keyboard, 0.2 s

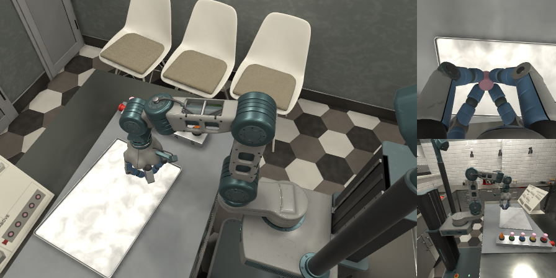R -149 831 495, -1 100 -1, -93 -1 -37, 17, tips 0 -19 156, 19 0 156, 0 17 157, -18 0 157. Base. Camera 993, 4 79 61, 100 -5 0

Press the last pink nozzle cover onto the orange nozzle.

> d29 f1 w48 x15
